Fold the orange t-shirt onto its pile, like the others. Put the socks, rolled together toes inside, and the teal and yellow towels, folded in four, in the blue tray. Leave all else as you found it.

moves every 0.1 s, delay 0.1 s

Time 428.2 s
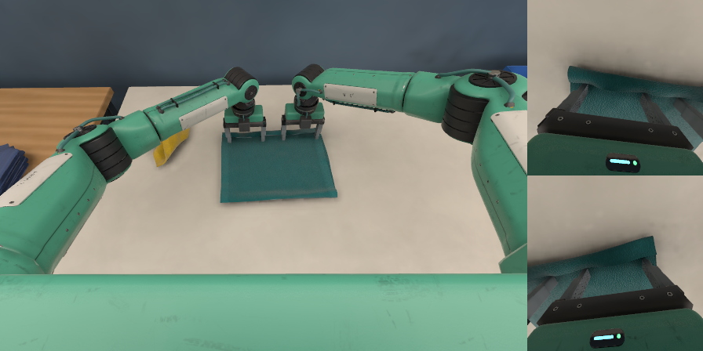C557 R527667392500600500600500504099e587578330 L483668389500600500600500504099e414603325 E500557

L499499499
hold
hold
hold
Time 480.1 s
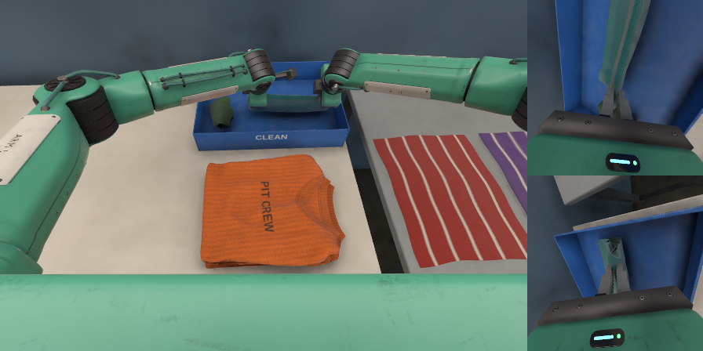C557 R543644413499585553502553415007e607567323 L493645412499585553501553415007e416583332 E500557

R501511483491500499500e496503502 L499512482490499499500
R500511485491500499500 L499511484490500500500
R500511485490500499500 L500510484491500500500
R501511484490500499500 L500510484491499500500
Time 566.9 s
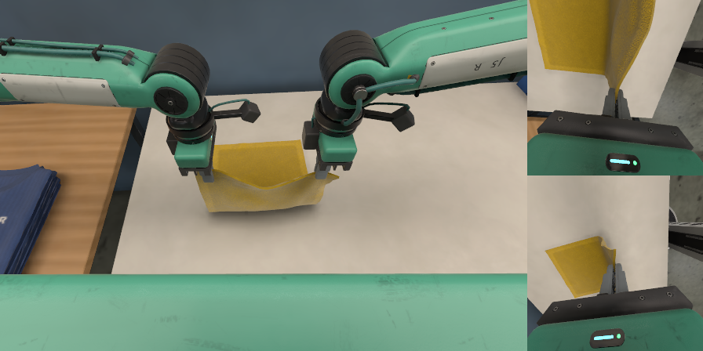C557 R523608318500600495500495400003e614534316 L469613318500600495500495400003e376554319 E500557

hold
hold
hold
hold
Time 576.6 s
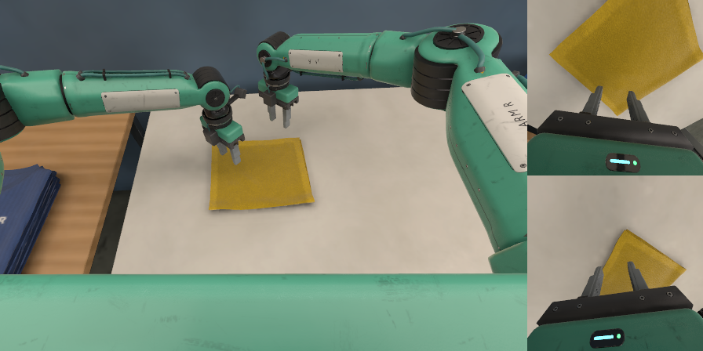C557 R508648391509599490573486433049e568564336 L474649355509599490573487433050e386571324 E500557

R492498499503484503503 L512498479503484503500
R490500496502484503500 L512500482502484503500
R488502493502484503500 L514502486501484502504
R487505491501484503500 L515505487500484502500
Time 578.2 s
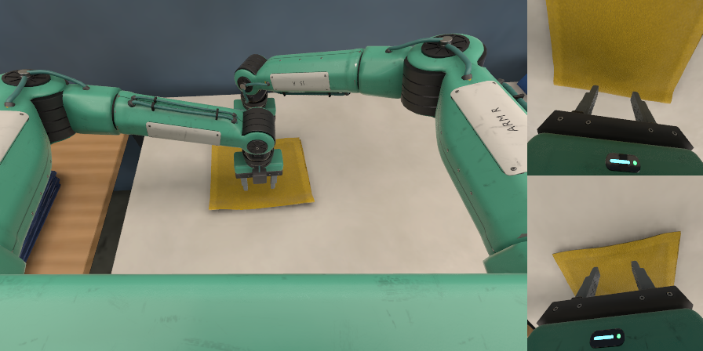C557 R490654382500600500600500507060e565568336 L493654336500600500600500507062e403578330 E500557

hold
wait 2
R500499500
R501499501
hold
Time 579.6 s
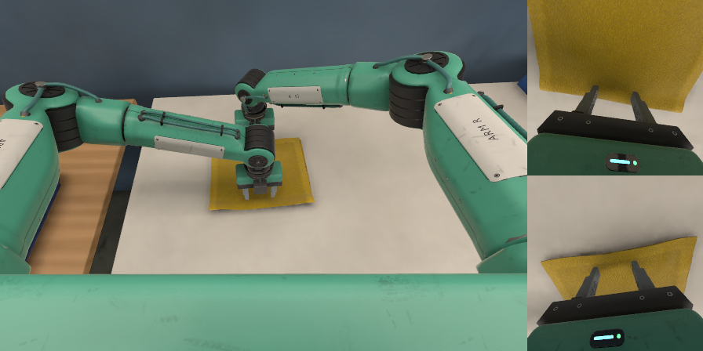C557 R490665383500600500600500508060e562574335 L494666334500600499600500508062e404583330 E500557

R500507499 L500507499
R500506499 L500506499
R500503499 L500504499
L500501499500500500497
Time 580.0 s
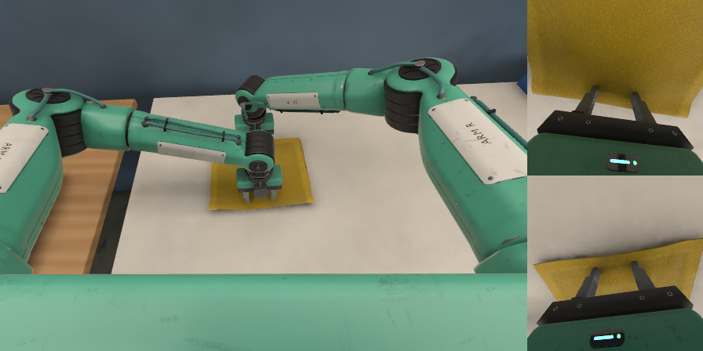C557 R490668383500600500600500508060e561577335 L494669334500600500600500508062e405585329 E500557

hold
R501501499500500500490 L500500499500500500492
R501501499500500500490
hold
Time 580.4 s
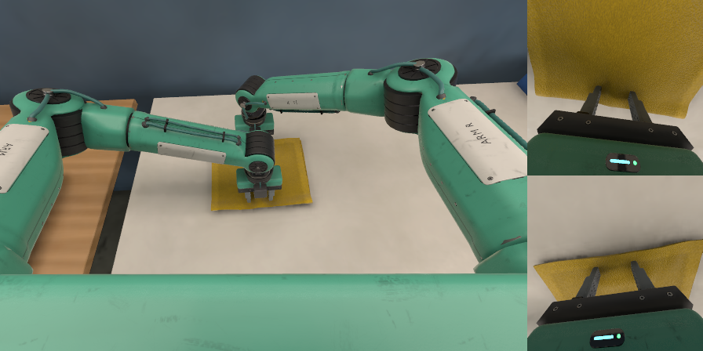C557 R490668383500600500600500508051e561577335 L494669334500600500600500508051e405586329 E500557

R500500499
R500500499500500500494 L500500500500500500492
hold
hold
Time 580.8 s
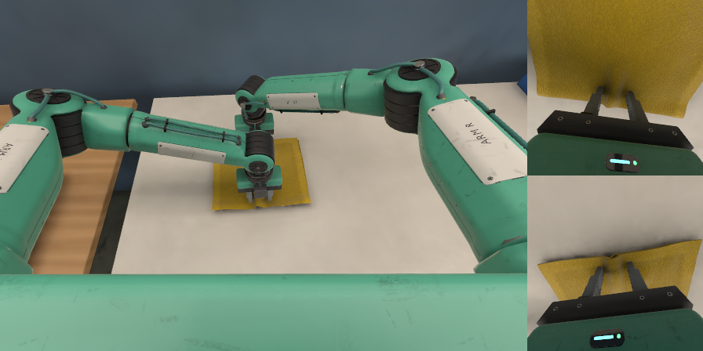C557 R490668383500600500600500509045e561577335 L494669334500600500600500508043e405586329 E500557

hold
R501500499500500500491 L500499499500500500493
hold
L501500499
hold
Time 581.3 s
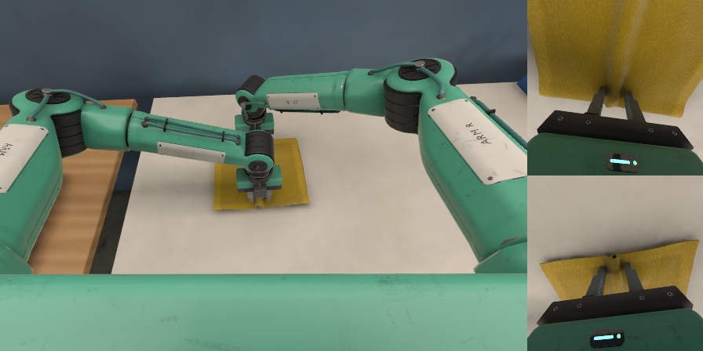C557 R490668383500600500600500509036e561577335 L493669334500600499600500508036e405586329 E500557

hold
R500500499500500500493 L500500499501500500492
hold
hold
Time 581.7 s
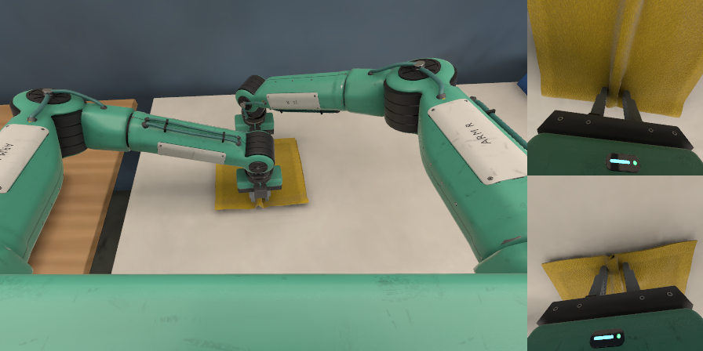C557 R490668383500600500600500509029e561577335 L494669334500600500600500508029e405586329 E500557

hold
R501500498500500500492 L500499499500500500492
hold
hold
hold
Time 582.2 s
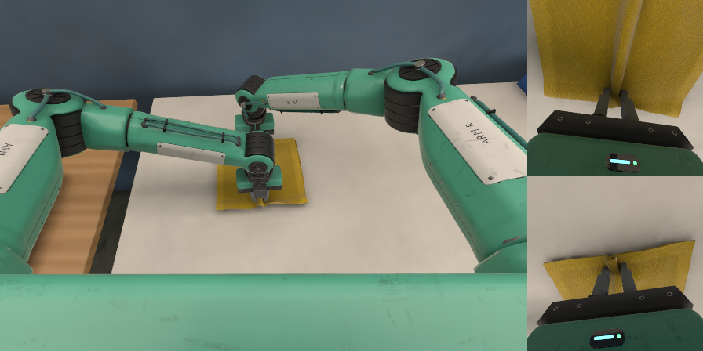C557 R490668383500600500600500509021e561577335 L494669334500600500600500508021e405586329 E500557

R501500499500500500492 L501500499500500500493
hold
hold
hold
R501501499500500500492 L500500500500500500492
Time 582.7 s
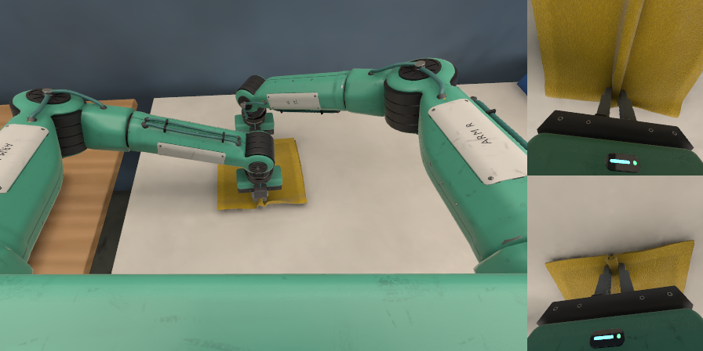C557 R490668383500600500600500509015e561577335 L494669334500600500600500508015e405586329 E500557

R501501499500500500492 L500500499500500500492
R501500499500500500496 L500500499500500500497
hold
R501500499500500500494 L501500499500500500494
hold
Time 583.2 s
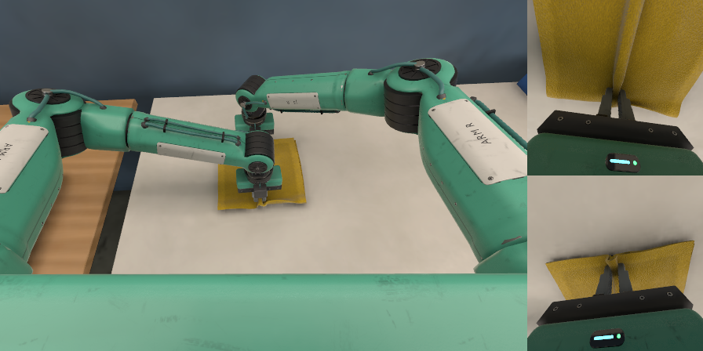C557 R490668383500600500600500509012e561577335 L494669334500600500600500508012e405586329 E500557

L500500499500500500494
R501501499 L500500499500500500495
L500500499500500501495
hold
L500500500500500500500
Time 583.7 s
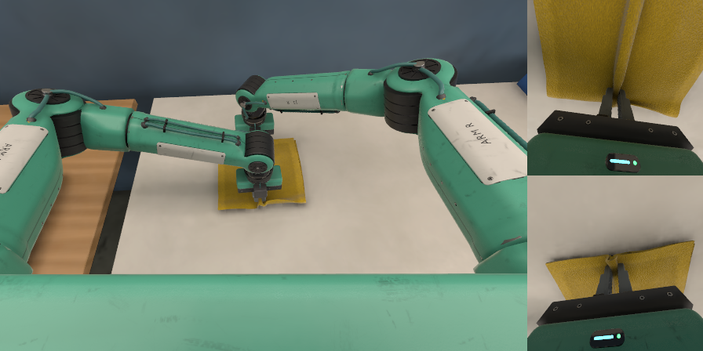C557 R490668383500600500600500509012e561577335 L494669334500600500600500509011e405586329 E500557

hold
hold
hold
R501490499 L501490499
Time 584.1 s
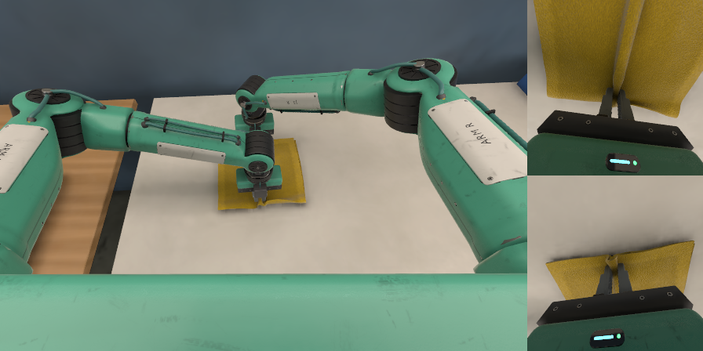C557 R490668383500600500600500509012e561577335 L494669334500600500600500509011e405586329 E500557

R501480499 L501480499
R501474499 L501474499
R500474498 L500474499e498485503
R500474498 L500475499e498484503
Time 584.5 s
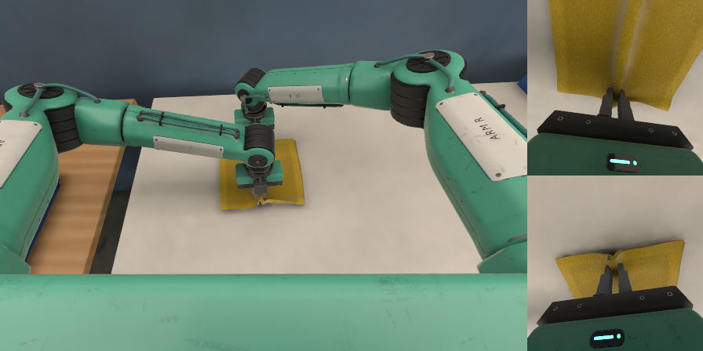C557 R490662383500600500600500509011e563573335 L494662334500600500600500509010e404582330 E500557

R500474499 L500474499
R500471499 L501472499
R500468499e502480501 L501468499
R501467499 L500467499
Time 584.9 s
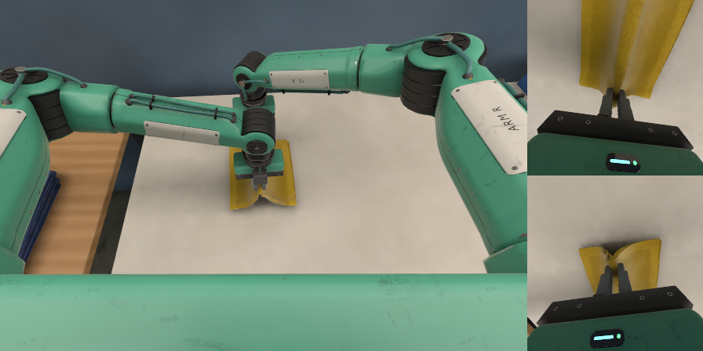C557 R490650382500600500600500509011e565566336 L494651334500600500600500508010e403576331 E500557

R501466499 L500466499
R500467499 L500467499
R501468500500501500500 L500468500500501500500
R507474502500506501500 L498474503500506501500e498483501
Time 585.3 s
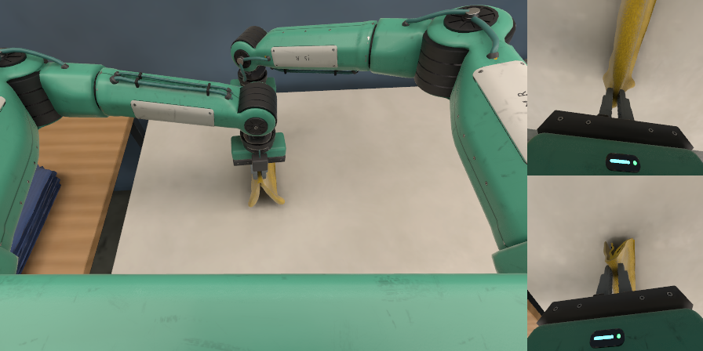C557 R490636382500600500600500509011e567557336 L493637334500600500600500509010e401569331 E500557

R514480505500512501500 L495481507500511502500
R517483507500514502500 L494483510500514502500
R517484507500514502500 L493483510500515502500
R517483507500515502500 L493483509501515502500
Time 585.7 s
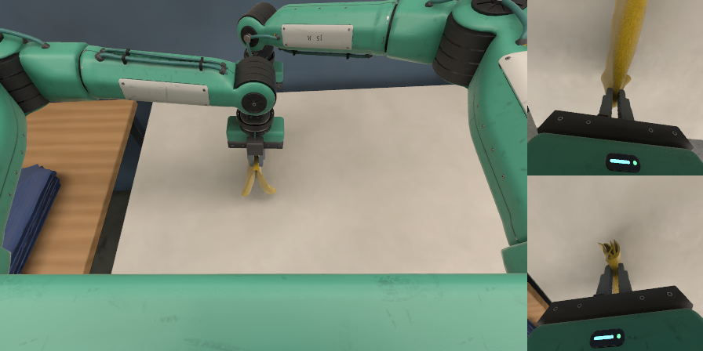C557 R494627385498600500600502495011e572552335 L492627337498600500600502495010e400562331 E500557

R517483506500515501500 L492484509501514502500
R517483506500514501500 L493484510500514502500
R517484507501514502500 L493484510500514502500
R516487506502514503500 L495487513501514502500
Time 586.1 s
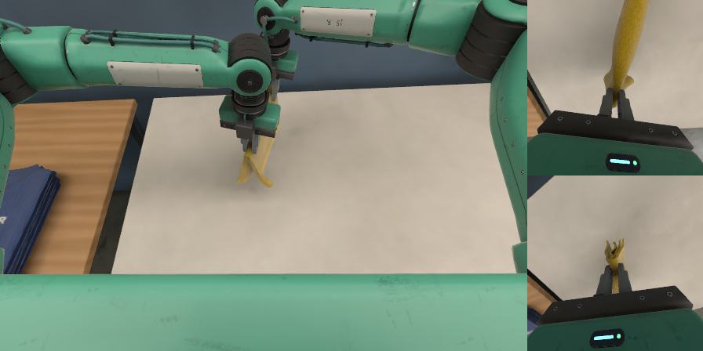C557 R502620388496600501596504473011e579549334 L488621342496600501596504473010e398557331 E500557

R515491505502514503500 L497490516503514503500
R514492505502513503500 L497492517503513504500
R515492505503513503500 L497493518503513504500e507491502
R515492505503513504500 L497493518503513504500e504489501
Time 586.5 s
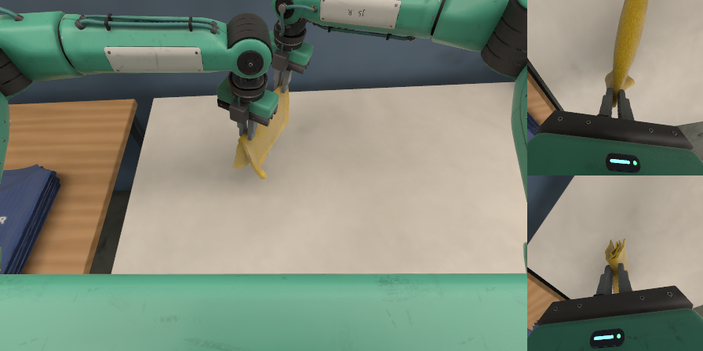C557 R508616391492600505588509454011e586547332 L486616349492600505588509454010e399554331 E500557

R515492505503513504500 L497492518504513504500e504493501
R515492505503513503500 L497492518503513504500e504495501
R514492505503513503500 L498492518503513504500
R514493505503513504500 L497492517503513503500
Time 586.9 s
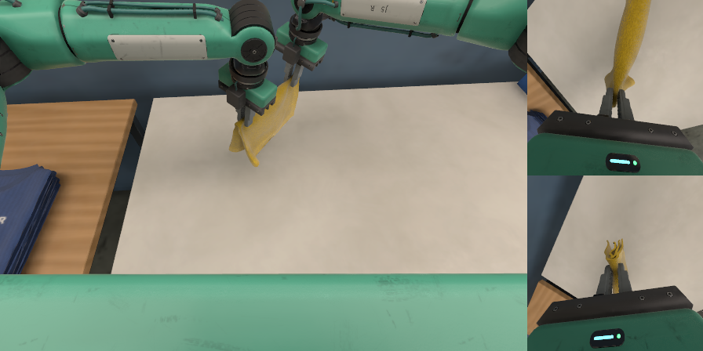C557 R515612393488599511577516438011e593545329 L485613358488599511577516438010e401550331 E500557

R515493505503514504500e511495495 L497492518503513503500
R515492505502514503500 L497492518503513504500
R515491505503513503500 L498492518504513504500
R513494505504513503500 L500494521505513503500
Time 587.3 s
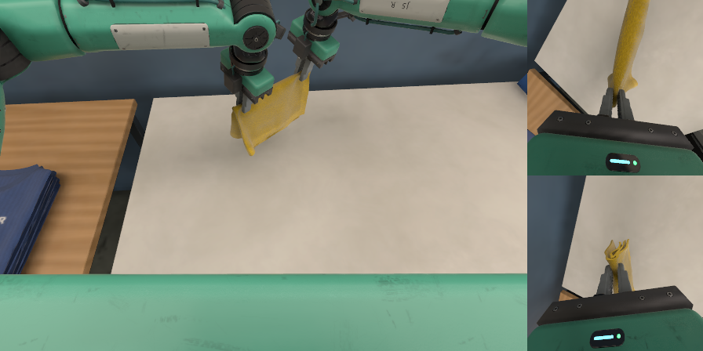C557 R521610396486597518562523425010e599543326 L484610366486597517562522425010e402548331 E500557

R511496505505513502500 L501496525505513502500
R511497506505513501500 L502497526505514502500
R510496506505513501500 L502497526506513502500e507498502
R510496506506513502500 L503497526506513502500e507498502
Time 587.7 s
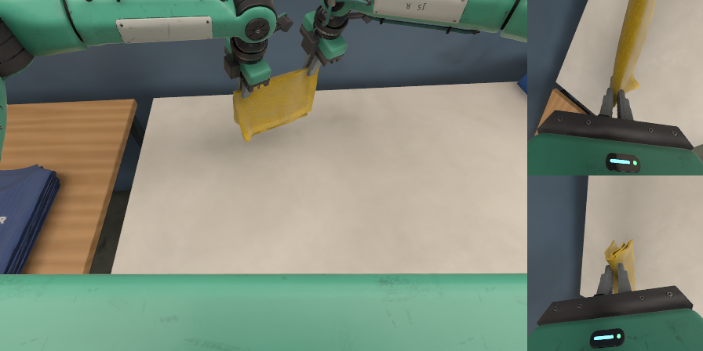C557 R526608399487595527545530416010e603541324 L485608377487595527545530416009e404547332 E500557

R510496505506513502500 L503496526506513502500e506501502
R510497505505513502500 L503496526506513502500e504500501
R511497505505513502500 L503497526506513502500
R511496506506514501500 L503496526506514502500
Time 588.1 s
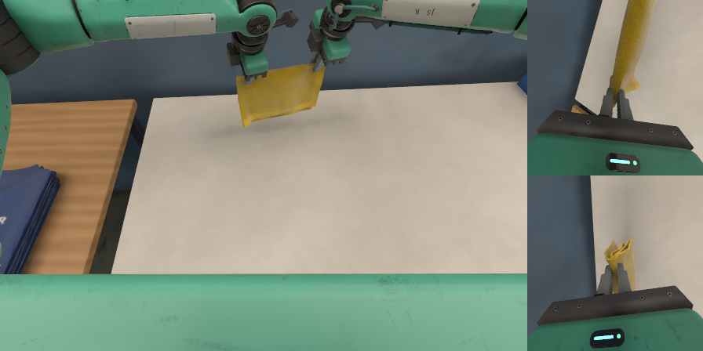C557 R531607402491593537527538412010e606540322 L486608388490593537527538412008e406546332 E500557

R511496505506514501500 L504496526506514501500
R510496505506513502500 L503496526506513501500
R510497505505512502500 L503497523505512502500
R507498503503508500500 L501497514504508501500
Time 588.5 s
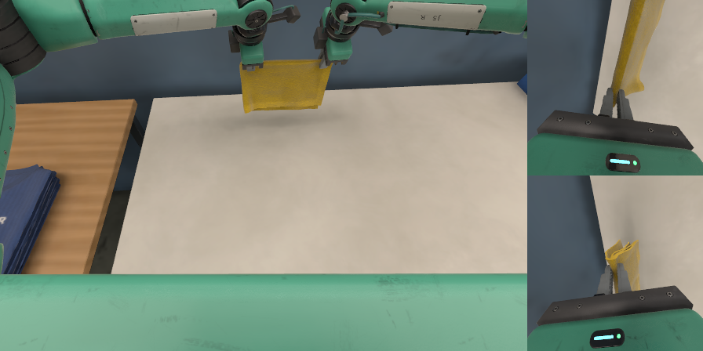C557 R536606404496589546508546411010e608539320 L489606400497589545508545411008e407547333 E500557

hold
L497499499
hold
R501499498 L497500498500499501500
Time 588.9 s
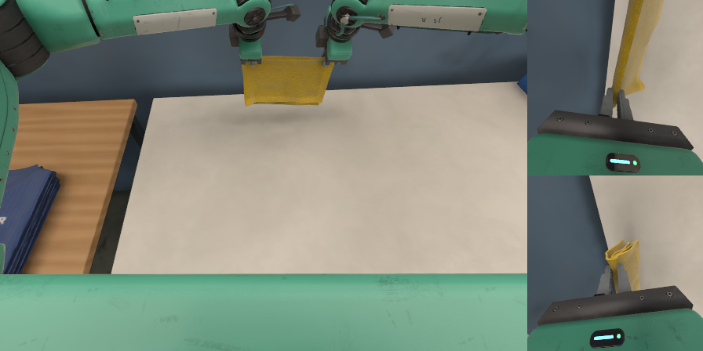C557 R537605406499588548502548412010e608538320 L490606404500588548501548412008e408547333 E500557

hold
hold
hold
hold
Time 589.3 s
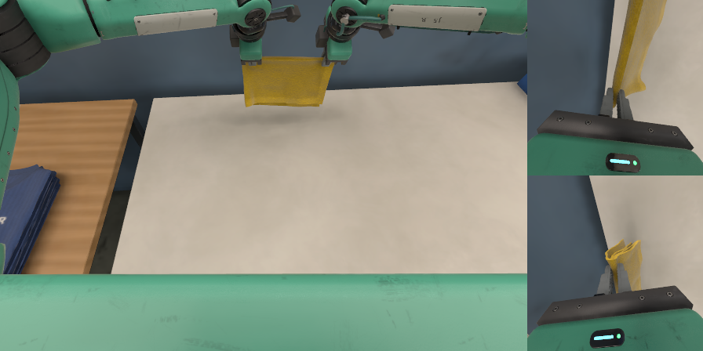C557 R537605405499588548502548412010e608538320 L490606404499588548501548412008e408547333 E500557

hold
R501499499500500500500
hold
hold
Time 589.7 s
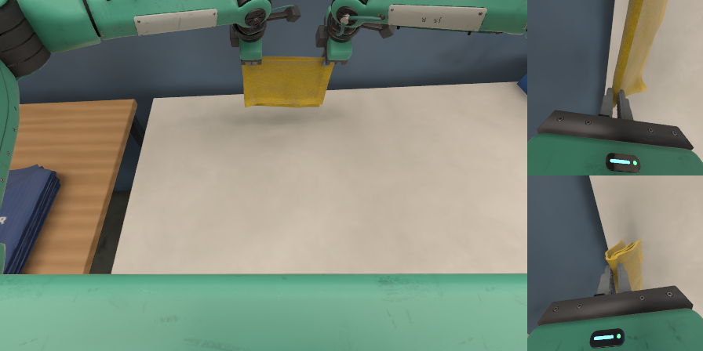C557 R537605405499588548501548412010e608538320 L490606404499588548501548412008e408547333 E500557

hold
hold
hold
hold
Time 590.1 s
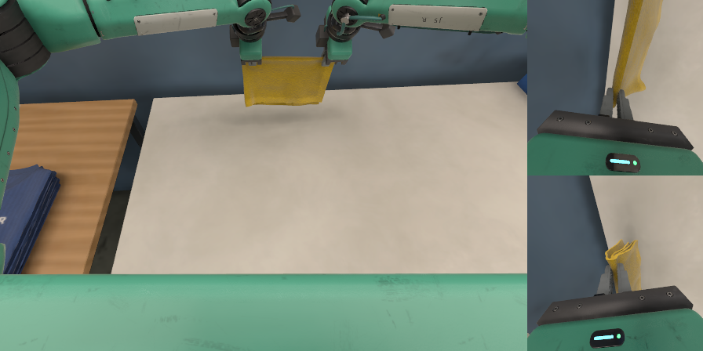C557 R537605406498588548501548412010e608539320 L490606404499588548501548412008e408547333 E500557

hold
hold
hold
hold
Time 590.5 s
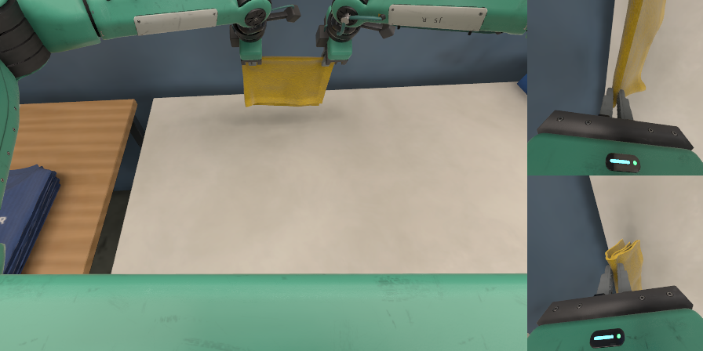C557 R537605406498588548501548412010e608539320 L490606404499588548501548412008e408547333 E500557

hold
hold
hold
hold
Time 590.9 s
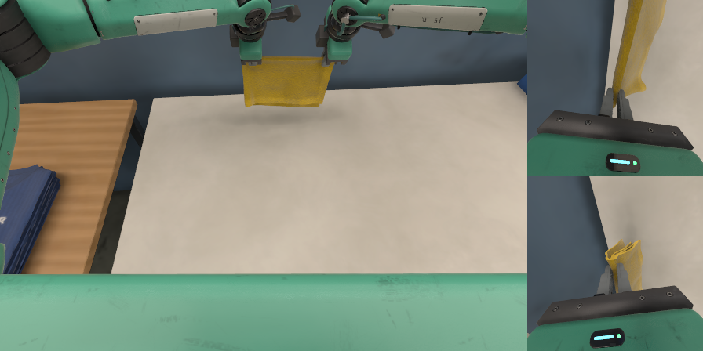C557 R537605406498588548501548412010e608539320 L490606404499588548501548412008e408547333 E500557

hold
hold
hold
hold
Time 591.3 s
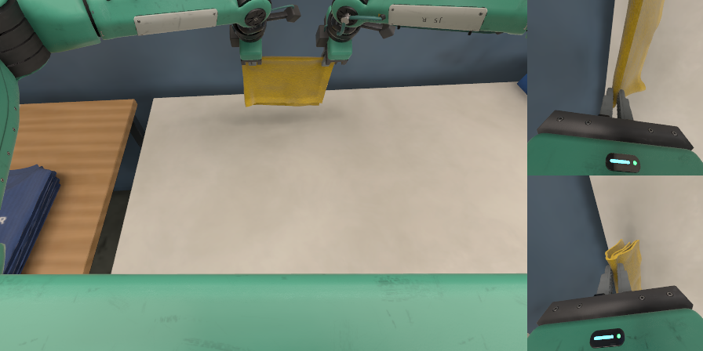C557 R537605406498588548501548412010e608539320 L490606404499588548501548412008e408547333 E500557

hold
hold
hold
hold
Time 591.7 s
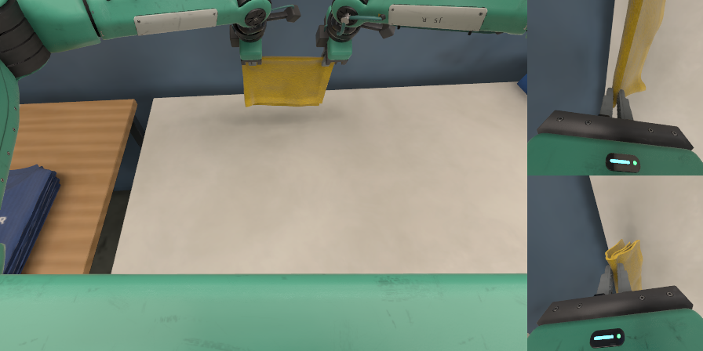C557 R537605406498588548501548412010e608539320 L490606404499588548501548412008e408547333 E500557

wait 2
B500499500
B500496500
B500492500
B500487500
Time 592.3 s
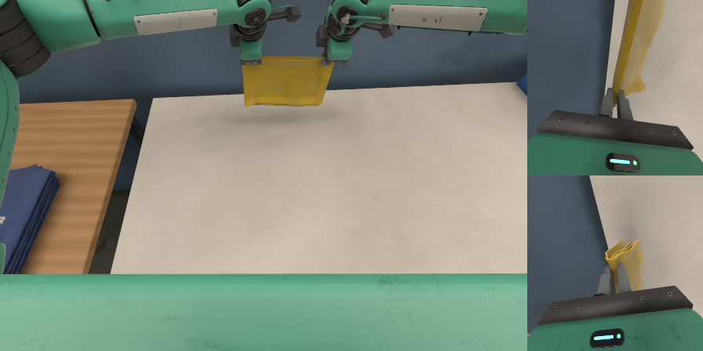C557 R537605405499588548501548412010e608539320 L490606404499588548501548412008e408547333 E500557

B499483500
B499479500
B500475500
B500471500
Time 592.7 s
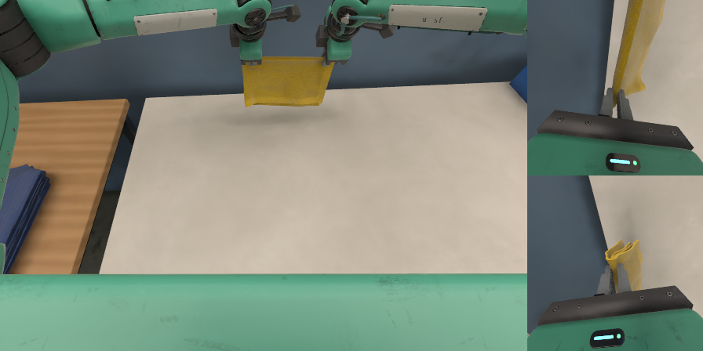C557 R537605405499588548501548412010e607539320 L490606404499588548501548412008e407547333 E500557

B499467500
L499499499 B499464501
B499460501
B499456500
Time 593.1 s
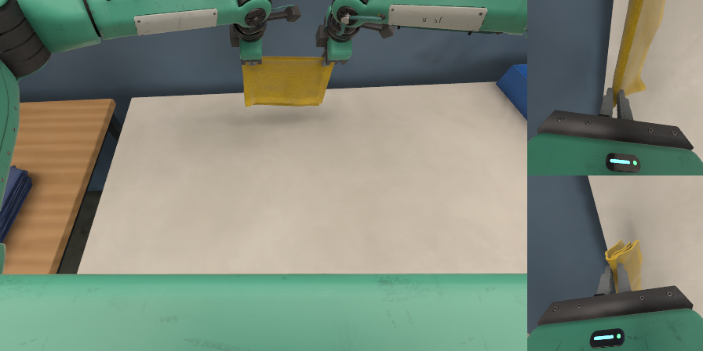C557 R537605405499588548501548412010e606539320 L490606404499588548501548412008e406547333 E500557

B499453500
B500451500
B499447500
B499444500
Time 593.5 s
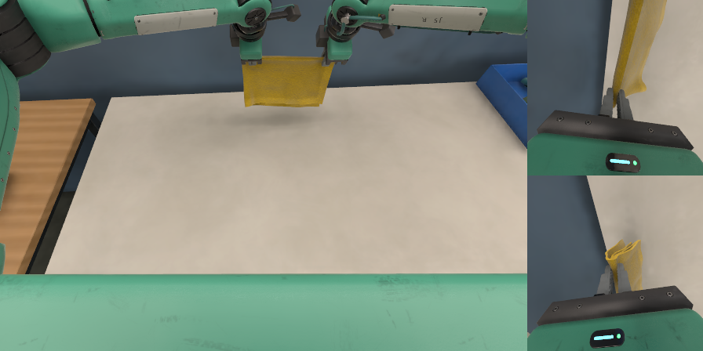C557 R537605406499588548501548412010e606539320 L490606404499588548501548412008e405547333 E500557

B499441500
B499439500
B499436500
B499434501
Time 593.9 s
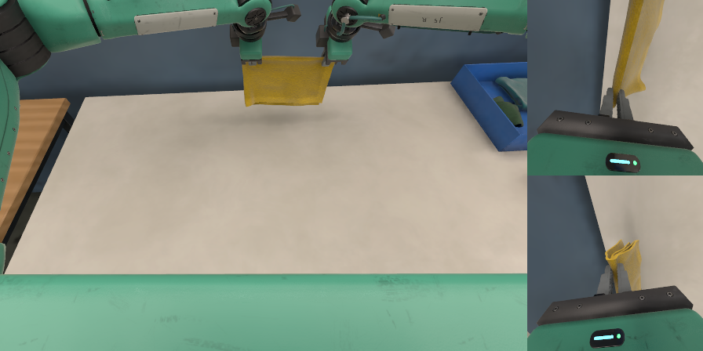C557 R537605405499588548501548412010e605539320 L490606404499588548501548412008e405547333 E500557

B499433500
B498431500
B498429500
B499427501
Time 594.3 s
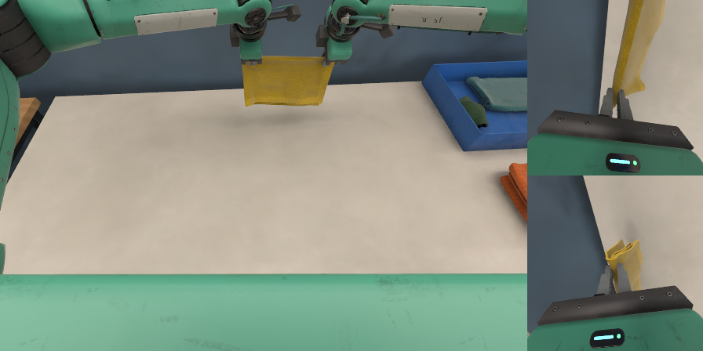C557 R537605405499588548501548412010e605539320 L490606404499588548501548412008e404547333 E500557

B499426500
B498426500
B498425500
B499424501
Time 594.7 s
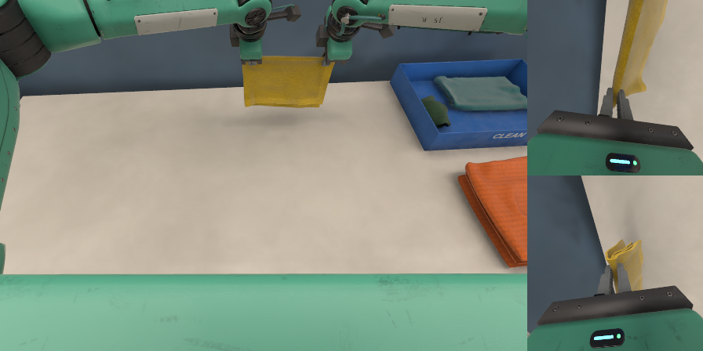C557 R537605405498588548501548412010e604539320 L490606404499588548501548412008e404547333 E500557

B499424501
B499424500
B499424500
B499425500
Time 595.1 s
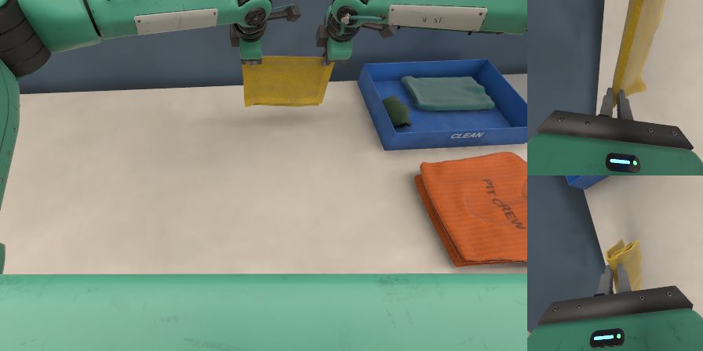C557 R537605406498588548501548412010e604539320 L490606404499588548501548412008e404547333 E500557

B498425500
B498425500
B499427501
B499429500
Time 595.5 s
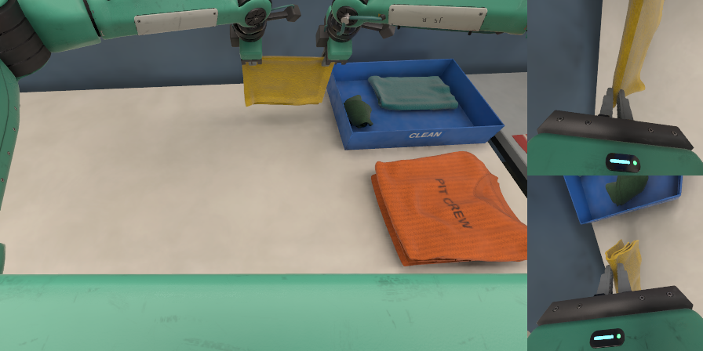C557 R537605406498588548501548412010e604539320 L490606404499588548501548412008e404547333 E500557

B498430500
B498432500
B499433501
R501499498 B499436501
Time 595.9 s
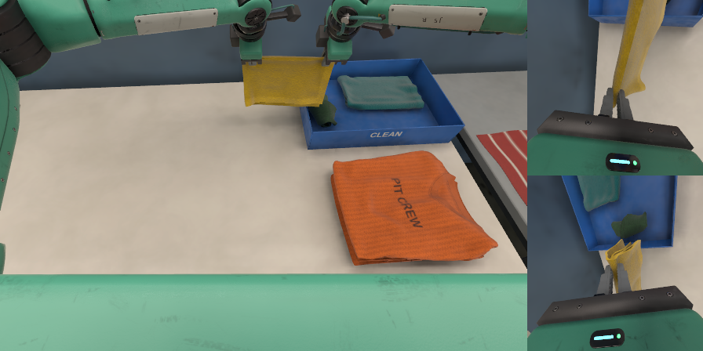C557 R537605405498588548501548412010e605539320 L490606404499588548501548412008e404547333 E500557

B499438500
B499441500
B499443500
B499446500
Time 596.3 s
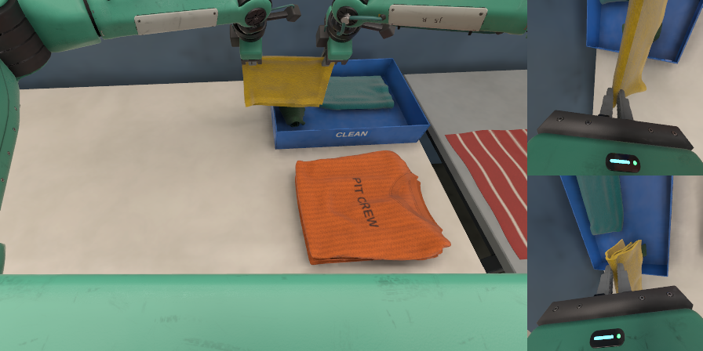C557 R537605405498588548501548412010e605539320 L490606404499588548501548412008e405547333 E500557

B499449500
B499452500
B499455500
B499459501
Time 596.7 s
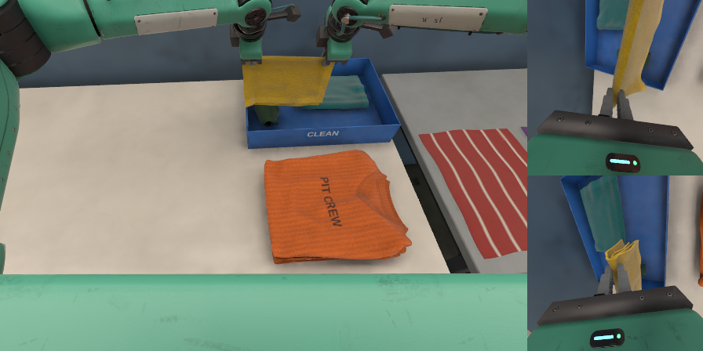C557 R537605405498588548501548412010e606539320 L490606404499588548501548412008e405547333 E500557

B500463501
B500466500
B499470500
B499474500
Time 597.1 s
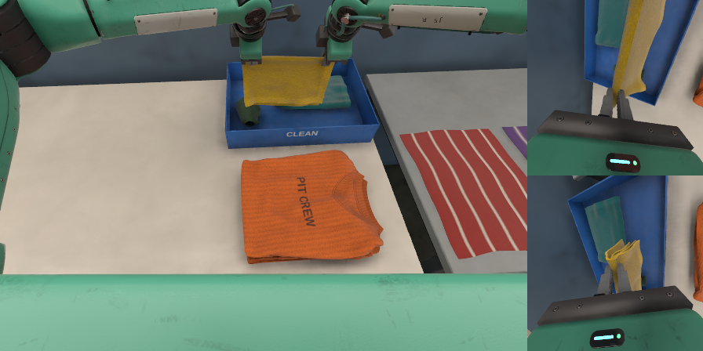C557 R537605405498588548501548412010e606539320 L490606404499588548501548412008e406547333 E500557

B500478500
B500482500
B499486500
B499490500
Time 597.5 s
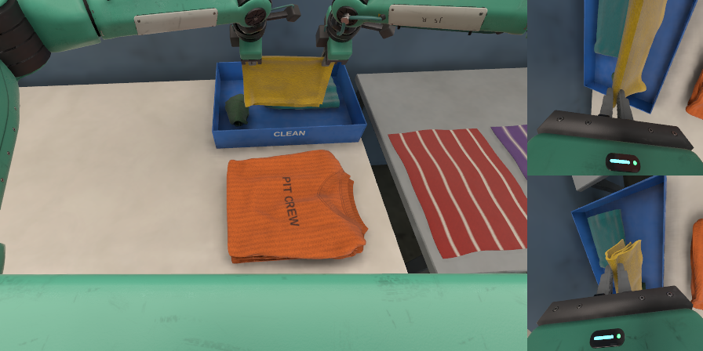C557 R537605405498588548501548412010e607539320 L489606404499588548501548412008e407547333 E500557

B500494500
hold
hold
hold
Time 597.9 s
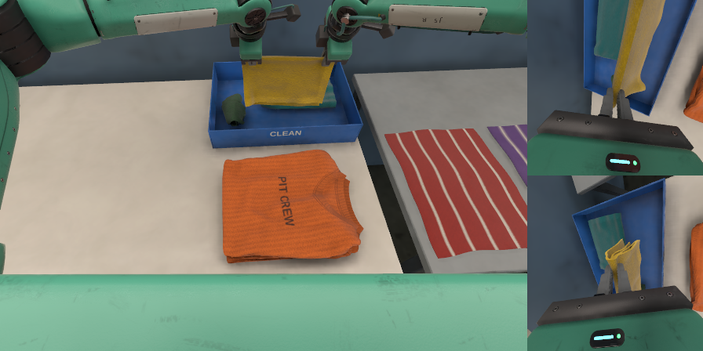C557 R537605405498588548501548412010e608539320 L489606404499588548501548412008e408547333 E500557

hold
hold
R500499499500500500500 L500499499500500500500
hold
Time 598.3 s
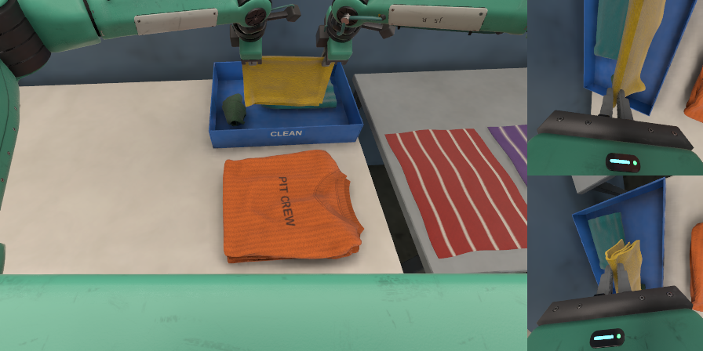C557 R537605405498588548501548412010e608539320 L490606404499588548501548412008e408547333 E500557

hold
L498499498
hold
R500499498
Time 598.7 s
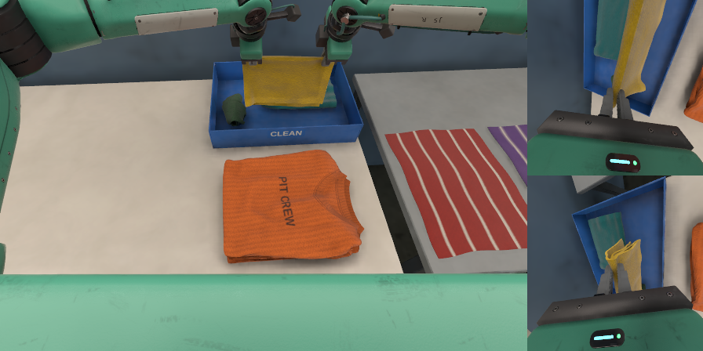C557 R537605406498588548501548412010e608539320 L490606404500588548501548412008e408547333 E500557

hold
hold
hold
hold
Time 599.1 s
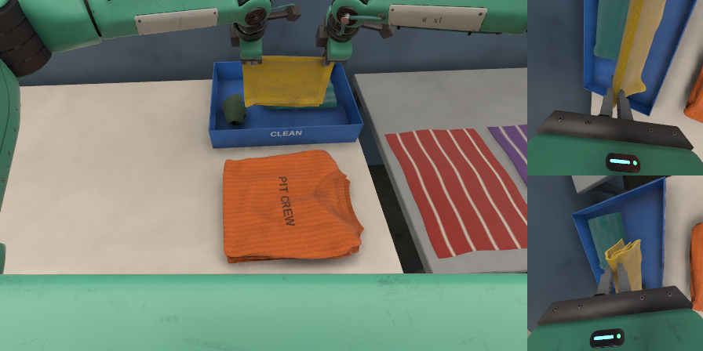C557 R537605405498588548501548412010e608539320 L490606404499588548501548412008e408547333 E500557

hold
hold
hold
hold
